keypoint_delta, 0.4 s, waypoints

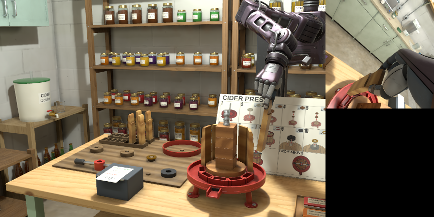R 298 213 985, -13 99 3, -52 -4 -86, 18, tips 13 18 104, 12 60 105, 6 38 53, -8 36 47, -18 35 43. Base. Camera 526, 0 22 98, 100 2 0

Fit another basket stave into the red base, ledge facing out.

R453542477494496504494496548t504536484i506464483m500500500r500499500l501499501 B500500500
